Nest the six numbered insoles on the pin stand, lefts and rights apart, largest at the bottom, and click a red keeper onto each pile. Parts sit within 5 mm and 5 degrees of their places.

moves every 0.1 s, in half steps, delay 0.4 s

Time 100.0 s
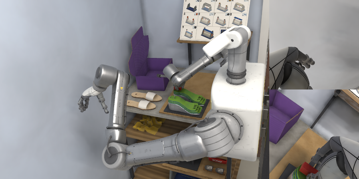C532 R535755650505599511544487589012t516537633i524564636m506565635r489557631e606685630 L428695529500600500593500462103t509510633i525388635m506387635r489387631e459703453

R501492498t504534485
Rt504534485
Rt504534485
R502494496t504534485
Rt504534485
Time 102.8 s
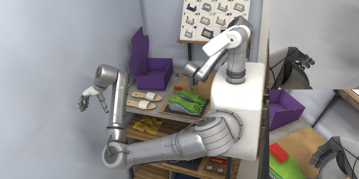C532 R558754644503600508522491597031t515527634i525574635m507575635r489574631e623657627 L428695529500600500593500462103t509510633i525388635m506387635r489387631e459703453

R575530482496464500500
R578532481496466500500
R580534480493468501500
R568530484496476500500
R549520488497486501500
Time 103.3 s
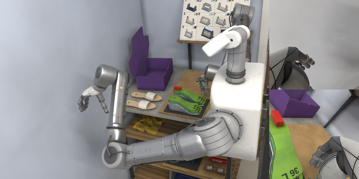C532 R577762639501600503487497599032t515527634i525574635m507575635r489574631e623638622 L427695529500600500593500462103t509510633i525388635m506387635r489387631e459703453

R525508493497494501500
R508500497
hold
hold
hold
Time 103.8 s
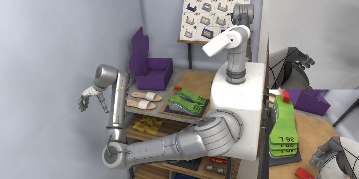C532 R594770635500600500466500594031t515527634i525574635m507575635r489574631e624637621 L428695529500600500593500462103t509510633i525388635m506387635r489387631e459703453

hold
R502506496
R500512496
R499518497
R499522497t500502500i500499500m500498500r500499500
R499520497t501505500i500496500m500495500r500496500
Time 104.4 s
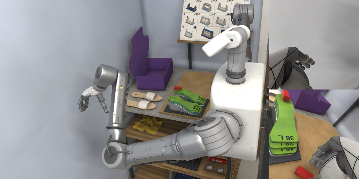C532 R594770635500600500466500594031t515527634i525574635m507575635r489574631e624637621 L427695529500600500593500462103t509510633i525388635m506387635r489387631e459703453

R501516498
Rt501504500i500496500m500495500r500496500
Rt501503500i500496500m500495500r500496500
R501498498503500499500t500503500i500496500m500495500r500496500
Rt501503500i500496500m500495500r500496500
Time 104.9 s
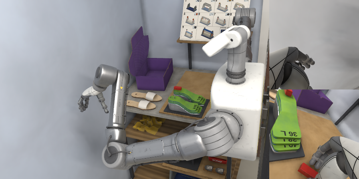C532 R593775635500600499466501594028t515529634i525573635m507573635r489573631e627643622 L427695529500600500593500462103t509510633i525388635m506387635r489387631e459703453

Rt501504500i500496500m500495500r500496500
Rt500499500i500496500m499500500r500496500
Rt500503499i500499499m499498499r500495500
R502498496t501509497i499497498m500497498
R502496496t501515496i499495498m500496498
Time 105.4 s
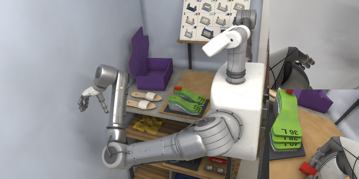C532 R593776635500600501466500594016t516534634i525567635m507566636r489567631e628645622 L427695529500600500593500462103t509510633i525388635m506387635r489387631e459703453

R499484497t501515496i499494498m500495498
R494468498t501513496i499493498
R483450495500502500500t501512497
R468438493500504500500t500512497
R447438492499510502500t500512497
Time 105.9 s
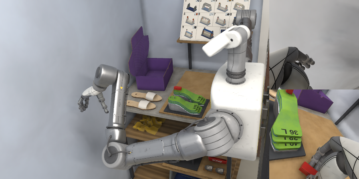C532 R593776635500600500466500594014t516535634i524566635m507565635r489561631e628645622 L427695529500600500593500462103t509510633i525388635m506387635r489387631e459703453

R427442492499520502500t500512496
R413452491500528500500t500512496
R405460487500532500500t500512496
R406470486500536500500t500512496
R408476486502536501500t500512496
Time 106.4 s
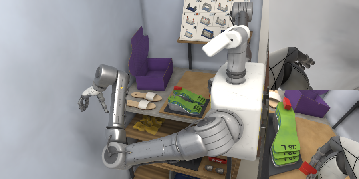C532 R586764634500600500469500595014t516536634i524566635m507565636r489560631e622632620 L427695529500600500593500462103t509510633i525388635m506387635r489387631e459703453

R410478487502536501500t500512496
R410478487500538500500t500512496
R406478486501538498500t500512497
R400478485501536498500t500512497e424654526
R400480485500530500500t500512497
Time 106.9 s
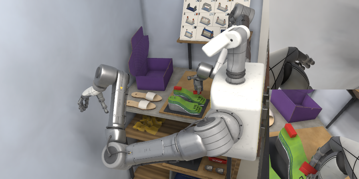C532 R561754632500600500499500600014t516536634i524566635m507565636r489560631e623642623 L427695529500600500593500462103t509510633i525388635m506387635r489387631e459703453

R408480486500524500500t500512496e396584509
R433484489502516501500t500512496e414536507
R459488493502510501500t499512496e443504506
R484492497t499512496e471498503
Rt499512496
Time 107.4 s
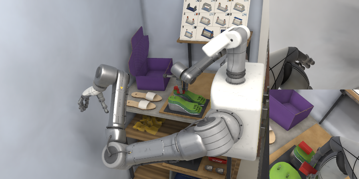C532 R536749629500600499531501595014t516536634i524566635m507565636r489560631e611680630 L427695529500600500593500462103t509510633i525388635m506387635r489387631e459703453

Rt499512496i500493498
Rt499512496
R499500497t499512496
R498508495502500496500t499512496e485508500
R496516494502500494500t499512496e478512499
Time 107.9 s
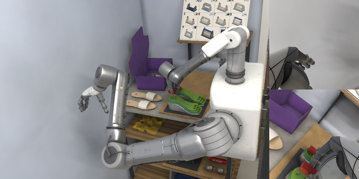C532 R525746628500600499539501592014t516536634i524566635m507565636r489560631e599684631 L427695529500600500593500462103t509510633i525388635m506387635r489387631e459703453

R498520495t499512496e481510498
R502520496t499512496e489502500
R503518497t499512496e489500500
R501512498t499512497e494506499
R501506498t499512497
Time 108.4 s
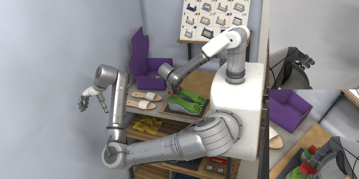C532 R525748628502600500539499592014t516536634i525565635m507565636r489560631e597685631 L427695529500600500593500462103t509510633i525388635m506387635r489387631e459703453

Rt499512497m500494498
Rt499512496
Rt499512496
Rt499516495i498492498m499493497
R501502498t501527489i498485494m499490495
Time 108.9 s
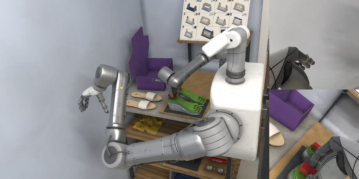C532 R525753628503600500539499592014t516535634i525565635m507565636r489560631e595685631 L427695529500600500593500462103t509510633i525388635m506387635r489387631e459703453

R501510498t502533485i497482492m499488494
R502516496t502533485i498481492
R502516496t502533485m499487494r500499500
R502520496t502533485
R501524498t502533485
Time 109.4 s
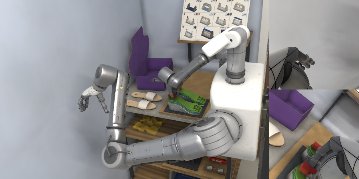C532 R525753628503600500539499592013t516536634i525565635m506565636r489560631e595686631 L427695529500600500593500462103t509510633i525388635m506387635r489387631e459703453

Rt504534485m500488496
R501520498t504534485
R501514498499498497500t504534485
R501506498t504534485m500488495
R501498498t504534485
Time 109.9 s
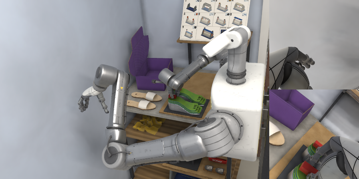C532 R525755628502600501539498592012t516537633i526565635m506564635r489560631e595687631 L428695529500600500593500462103t509510633i525388635m506387635r489387631e459703453

R501494498t504534485
R501494498t504534485
Rt504534484
Rt504534484
Rt504534484
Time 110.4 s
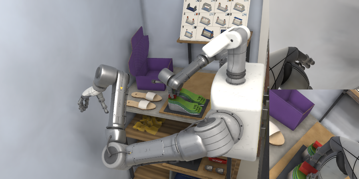C532 R525755628503600501539498592012t516537634i526565635m507565636r489560631e595687631 L427696529500600500593500462103t509510633i525388635m506387635r489387631e459703453

Rt503526489i497486495m499491496
Rt501509498i499495499m500497499
Rt500499500i500501500m500501500
Rr500501500
Rm500501500r500502500
Rt500500499i500501500m500501500
R502498496t500498500i500503500m500503500r500504500
Rt499494500i500508500m500507500r500509500
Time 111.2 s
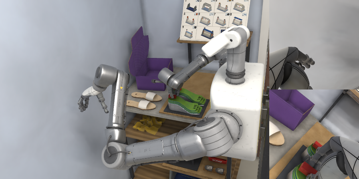C532 R525754628503600501538498592015t516534634i526566635m507566636r489560631e595687631 L427695529500600500593500462103t509510633i525388635m506387635r489387631e459703453

Rt499493500i500508500m500507499r500512500
Rt499495500i499505500r500510500
R501496498t500499500i499500500m499501499r500504500
R501484498t500498500i499502500m499503500r500504500
R501466498t499494500i500506500m499506500r500507500
R506440501t498491500i500509500m500509500r500510500e504460506
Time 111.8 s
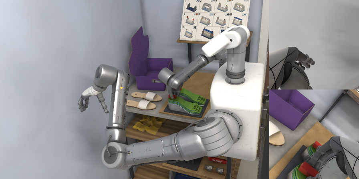C532 R525754628503600501538498592028t515529634i526573635m507572636r489569631e595687631 L427695529500600500593500462103t509510633i525388635m506387635r489387631e459703453

R515418505t498489500i500511500m500511500r500511500e511422509
R531412513t498491500i500509500m500509500r500509500e525404507
R546416524
R556426531
R558438532
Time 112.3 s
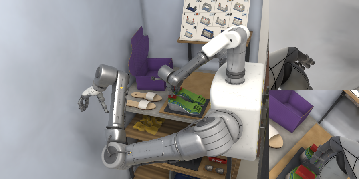C532 R525748628503600501538498592041t514522634i525580635m506579635r489580631e596682632 L427695529500600500593500462103t509510633i525388635m506387635r489387631e459703453

R544456523
R525472513
R511488505
hold
hold
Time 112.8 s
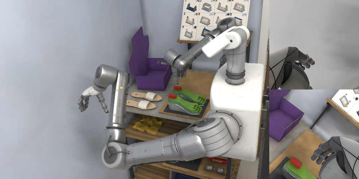C532 R537728635503600501538498592059t513513634i525589635m506588635r489589631e610656630 L428695529500600500593500462103t509510633i525388635m506387635r489387631e458703454

hold
hold
hold
hold
hold
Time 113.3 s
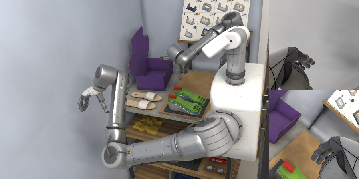C532 R540725637503600501538498592059t512513634i525589635m506588635r489589631e613651628 L427696529500600500593500462103t509510633i525388635m506387635r489387631e458703453

hold
hold
hold
hold
hold
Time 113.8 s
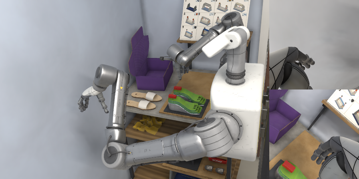C532 R540725637503600501538498592059t512513634i525589635m506588635r489589631e613651628 L427695529500600500593500462103t509510633i525388635m506387635r489387631e458703453

hold
hold
hold
hold
hold
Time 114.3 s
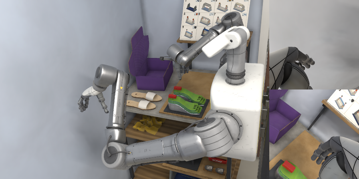C532 R540725637503600501538498592059t512513634i525589635m506588635r489589631e613651628 L427695529500600500593500462103t509510633i525388635m506387635r489387631e458703453

done
